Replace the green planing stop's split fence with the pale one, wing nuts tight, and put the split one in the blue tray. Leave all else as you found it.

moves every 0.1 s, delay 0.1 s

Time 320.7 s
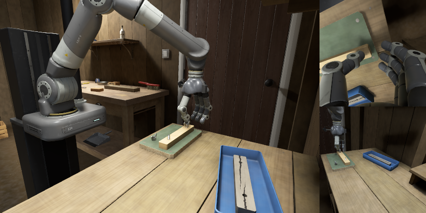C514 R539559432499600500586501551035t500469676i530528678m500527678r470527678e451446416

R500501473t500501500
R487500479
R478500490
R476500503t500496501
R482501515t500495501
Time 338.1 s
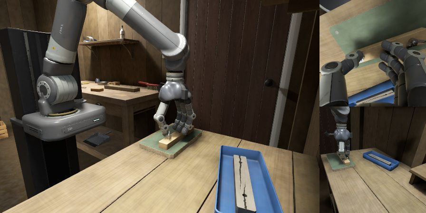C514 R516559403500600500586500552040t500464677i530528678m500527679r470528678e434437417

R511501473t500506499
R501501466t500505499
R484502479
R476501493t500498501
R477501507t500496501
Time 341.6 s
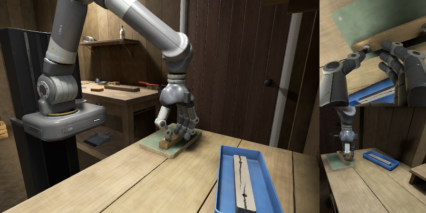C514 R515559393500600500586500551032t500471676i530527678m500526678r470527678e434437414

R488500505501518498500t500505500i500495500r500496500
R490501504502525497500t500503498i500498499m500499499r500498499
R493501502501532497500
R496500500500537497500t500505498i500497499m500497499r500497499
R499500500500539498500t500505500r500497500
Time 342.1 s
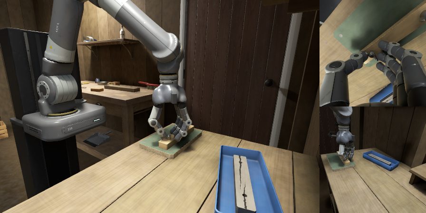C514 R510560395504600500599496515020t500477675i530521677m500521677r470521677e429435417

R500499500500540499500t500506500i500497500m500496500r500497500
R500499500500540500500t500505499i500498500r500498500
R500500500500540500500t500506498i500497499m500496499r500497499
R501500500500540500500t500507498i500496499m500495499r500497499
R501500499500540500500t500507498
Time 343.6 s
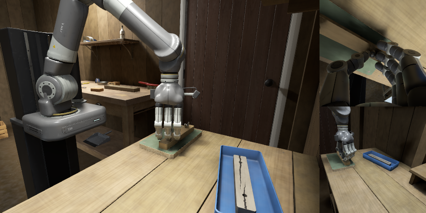C514 R509560395500600495487495401016t500479676i530518678m500519678r470518678e432435424

Rt500501500
hold
R501500500500496500500t500501500
R501500500500483500500t500500499m500499500
R500498500500472500500t500499500i500501500m500501500r500501500
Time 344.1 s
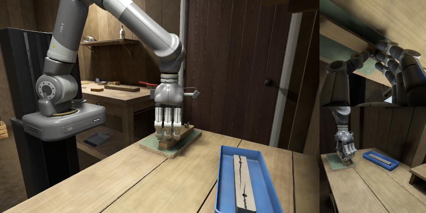C514 R509560394500600495492495400017t500478675i530518678m500519678r470518678e432435424

R500492500500472500500t500497500i500503500m500503500r500503500
R500486500500478500500t500494500i500507500m500508500r500507500
R500482500503489501500t500485500i500515500m500515500r500515500
R499479500505497502500t500478500i500522500m500521500r500521500
R496473501t500480500i500521500m500520500r500521500
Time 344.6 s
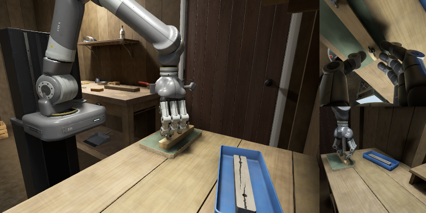C514 R510553394501600498530497405037t500469675i530528678m500529678r470528678e428434423

R491466503t500487500m500513500
R484464506
R480468506i500502500
R482476506
R488485505
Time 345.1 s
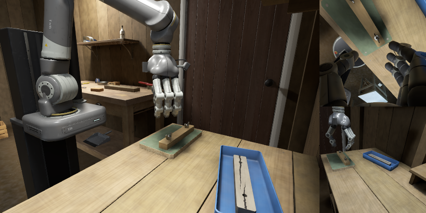C514 R502536397501600499530499405069t500453675i530545678m500545678r470545678e415431425

R495493502
hold
hold
hold
hold
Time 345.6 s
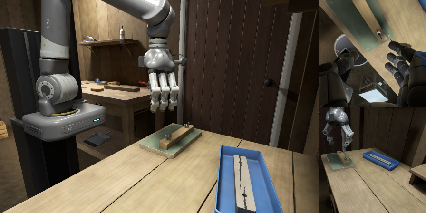C514 R500533398500600499530499405069t500453675i530545678m500545678r470545678e411430426

hold
hold
hold
hold
hold
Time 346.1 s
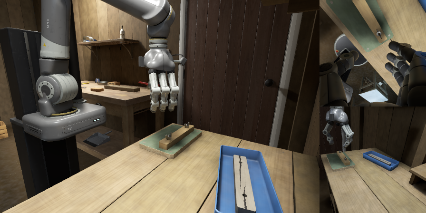C514 R500533398500600499530499405069t500453675i530545678m500545678r470545678e411430426

hold
hold
hold
hold
hold
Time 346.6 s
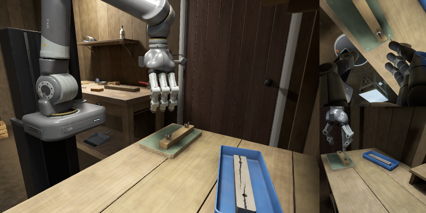C514 R500533398500600499530499405069t500453675i530545678m500545678r470545678e411430426

done
